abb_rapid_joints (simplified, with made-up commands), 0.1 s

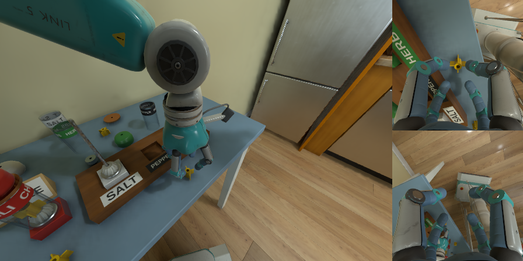R joints 77 110 -70 132 -71 84 76, 296 -414 1125, -1 0 -100, -80 59 1, 49, tips 0 -31 123, 32 0 123, 0 31 123, -32 0 123. L joints 84 11 -97 91 -99 67 -25, 331 -37 878, 0 0 -100, -56 -83 0, 37, tips 0 25 123, 25 0 123, 0 -26 123, -26 0 123. Torso joints 529. Base. Head -13 42. Camera 158 -18 1130, 73 -16 -67, -22 -98 0
T_ROB_R: MoveAbsJ [77.2,109.6,-69.9,131.6,-71.3,84.3,75.9], v10, fine, tool0;
T_ROB_R: g_MoveTo 49.4;
T_ROB_R: Set_thumb [0.0,-31.3,122.8];
T_ROB_R: Set_index [31.5,0.0,123.2];
T_ROB_R: Set_middle [0.0,31.5,123.2];
T_ROB_R: Set_ring [-31.5,0.0,123.2];
T_ROB_L: MoveAbsJ [84.2,10.8,-97.2,91.5,-98.9,66.7,-24.9], v10, fine, tool0;
T_ROB_L: g_MoveTo 37.2;
T_ROB_L: Set_thumb [0.0,24.8,123.3];
T_ROB_L: Set_index [25.3,0.0,123.3];
T_ROB_L: Set_middle [0.0,-25.8,123.3];
T_ROB_L: Set_ring [-25.6,0.0,123.4];
Set_torso [528.9];
Set_base [0.0,0.0,0.0];
Set_head [-12.7,41.9];

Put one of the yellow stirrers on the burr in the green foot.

T_ROB_R: g_MoveTo 49.8;
T_ROB_R: Set_thumb [0.0,-31.4,122.9];
T_ROB_R: Set_index [31.8,0.0,123.3];
T_ROB_R: Set_middle [0.0,31.8,123.3];
T_ROB_R: Set_ring [-31.8,0.0,123.3];
T_ROB_L: MoveAbsJ [83.2,10.2,-98.1,90.7,-99.8,66.0,-24.9], v80, fine, tool0;
T_ROB_L: g_MoveTo 29.2;
T_ROB_L: Set_thumb [0.0,19.8,123.3];
T_ROB_L: Set_index [20.3,0.0,123.3];
T_ROB_L: Set_middle [0.0,-20.8,123.3];
T_ROB_L: Set_ring [-19.6,0.0,123.4];
Set_head [-12.7,41.8];
